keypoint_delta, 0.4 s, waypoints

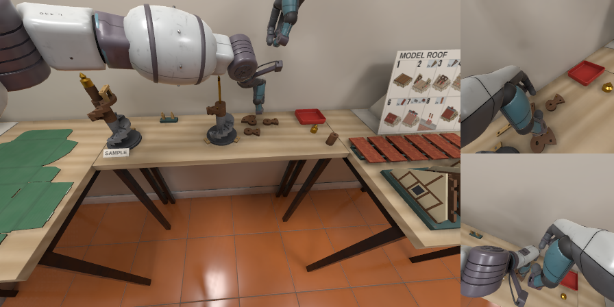R 124 128 543, -25 95 -17, -8 16 98, 26, tips 24 26 134, 25 90 136, 9 55 93. L 125 347 575, 25 97 -4, -21 1 -98, 26, tips 24 -26 133, 25 -91 136, 9 -54 93. Base. Camera 432, 0 73 68, 100 0 0

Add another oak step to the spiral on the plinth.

R500500500500499496499500505t500500500i500500500m500500500 L520536489523499528480497536t500500500i500500500m500500500 B500500500
